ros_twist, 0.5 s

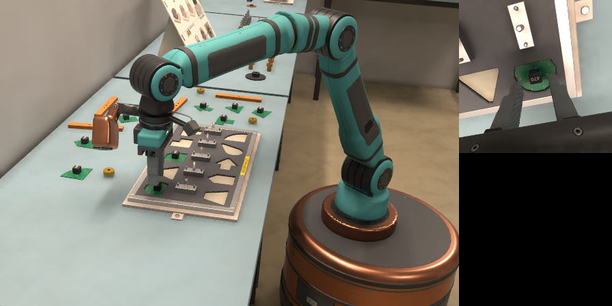R 662 620 51, 0 0 -100, 10 100 0, 34. Camera 462 1683 647, 4 -90 -44, -100 -7 6

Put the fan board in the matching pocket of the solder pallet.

twist: {linear: {x: 0.204, y: -0.069, z: 0.008}, angular: {x: 0.00, y: 0.01, z: -0.03}}
gripper: {position: 0.034}
